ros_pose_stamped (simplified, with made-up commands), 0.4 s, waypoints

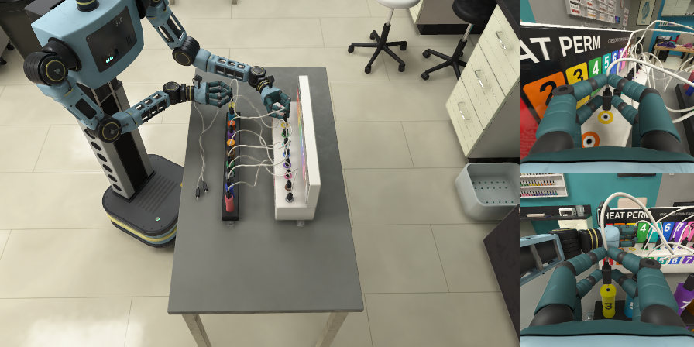R 413 214 168, 86 50 -3, 50 -86 -2, 0, tips 19 -7 129, 19 8 130, -19 12 131, -19 -13 131. L 644 243 153, 85 -53 -4, -53 -85 3, 0, tips 19 7 128, 19 -7 128, -19 -12 131, -19 12 131. Base. Camera 1104 -764 1306, -28 50 -82, 87 49 0
right_pose: {position: {x: 0.4129, y: 0.2141, z: 0.1681}, orientation: {x: -0.694, y: -0.181, z: -0.671, w: 0.186}}
right_gripper: {position: 0.0000}
right_thumb: {thumb_x: 0.0185, thumb_y: -0.0074, thumb_z: 0.1293}
right_index: {index_x: 0.0186, index_y: 0.0078, index_z: 0.1298}
right_middle: {middle_x: -0.0186, middle_y: 0.0116, middle_z: 0.1305}
right_ring: {ring_x: -0.0186, ring_y: -0.0132, ring_z: 0.1308}
left_pose: {position: {x: 0.6435, y: 0.2427, z: 0.1526}, orientation: {x: 0.695, y: -0.188, z: 0.665, w: 0.200}}
left_gripper: {position: 0.0000}
left_thumb: {thumb_x: 0.0187, thumb_y: 0.0066, thumb_z: 0.1279}
left_index: {index_x: 0.0186, index_y: -0.0069, index_z: 0.1282}
left_middle: {middle_x: -0.0186, middle_y: -0.0123, middle_z: 0.1306}
left_ring: {ring_x: -0.0186, ring_y: 0.0119, ring_z: 0.1312}
base: {forward: 0.0000, left: 0.0000, turn_left: 0.000}

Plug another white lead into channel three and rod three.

right_pose: {position: {x: 0.4150, y: 0.2131, z: 0.1536}, orientation: {x: -0.694, y: -0.181, z: -0.671, w: 0.187}}
right_thumb: {thumb_x: 0.0186, thumb_y: 0.0069, thumb_z: 0.1221}
right_index: {index_x: 0.0186, index_y: -0.0144, index_z: 0.1166}
right_middle: {middle_x: -0.0186, middle_y: -0.0143, middle_z: 0.1161}
right_ring: {ring_x: -0.0186, ring_y: 0.0128, ring_z: 0.1168}
left_pose: {position: {x: 0.6451, y: 0.2427, z: 0.1391}, orientation: {x: 0.701, y: -0.187, z: 0.659, w: 0.196}}
left_thumb: {thumb_x: 0.0189, thumb_y: -0.0108, thumb_z: 0.1184}
left_index: {index_x: 0.0186, index_y: 0.0200, index_z: 0.1105}
left_middle: {middle_x: -0.0186, middle_y: 0.0226, middle_z: 0.1086}
left_ring: {ring_x: -0.0186, ring_y: -0.0242, ring_z: 0.1072}
base: {forward: -0.0001, left: 0.0000, turn_left: 0.000}
